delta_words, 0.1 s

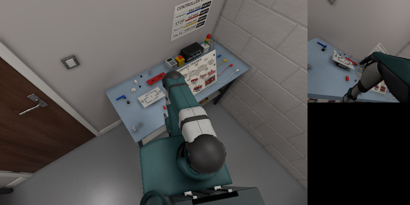R 82 913 355, -12 88 46, -13 -47 87, 71, tips 15 -12 123, 16 105 124, 6 43 76. Base. Camera 1091, 0 87 49, 100 0 0

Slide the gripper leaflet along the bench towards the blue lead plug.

R right 2 up 17 away 25 tipnear 2 tipright 3 close 17t500514501i499489501m500500498
